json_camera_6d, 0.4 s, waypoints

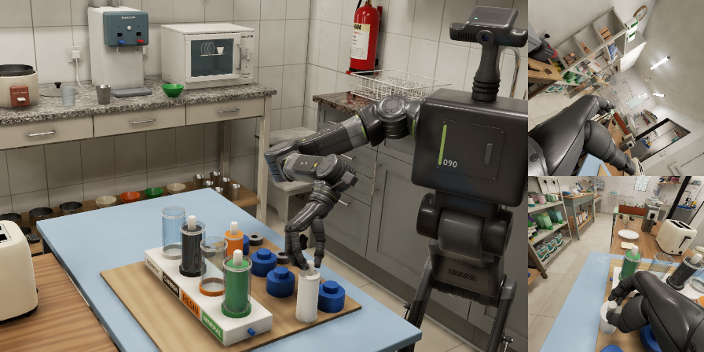R 100 192 1326, 13 99 -11, -94 9 -33, 15, tips 15 30 124, 24 59 126, 6 60 125, -10 40 66, -21 39 60. L 481 33 1034, -95 -26 14, 21 -28 94, 96, tips 15 12 123, 21 -106 124, 4 -106 125, -13 -107 122, -28 -104 102. Base. Camera 1610, 4 -94 -35
{"right": {"position": [0.100, 0.192, 1.326], "rotation": [0.320, -0.147, -0.936, -0.939, 0.085, -0.334], "gripper": 0.015, "thumb": [0.015, 0.030, 0.124], "index": [0.024, 0.059, 0.126], "middle": [0.006, 0.060, 0.125], "ring": [-0.010, 0.040, 0.066], "little": [-0.021, 0.039, 0.060]}, "left": {"position": [0.481, 0.033, 1.034], "rotation": [0.209, -0.922, -0.327, 0.211, -0.284, 0.935], "gripper": 0.096, "thumb": [0.015, 0.012, 0.123], "index": [0.021, -0.106, 0.124], "middle": [0.004, -0.106, 0.125], "ring": [-0.013, -0.107, 0.122], "little": [-0.028, -0.104, 0.102]}, "base": [0.000, 0.000, 0.000]}

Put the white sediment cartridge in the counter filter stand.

{"right": {"position": [0.100, 0.192, 1.326], "rotation": [0.320, -0.147, -0.936, -0.939, 0.085, -0.334], "gripper": 0.000, "thumb": [0.016, 0.039, 0.123], "index": [0.023, 0.052, 0.125], "middle": [0.006, 0.056, 0.124], "ring": [-0.010, 0.040, 0.065], "little": [-0.022, 0.039, 0.059]}, "left": {"position": [0.481, 0.033, 1.034], "rotation": [0.209, -0.922, -0.327, 0.211, -0.284, 0.935], "gripper": 0.096, "thumb": [0.015, 0.012, 0.123], "index": [0.021, -0.106, 0.124], "middle": [0.004, -0.106, 0.125], "ring": [-0.013, -0.107, 0.122], "little": [-0.028, -0.104, 0.102]}, "base": [0.000, 0.000, 0.000]}
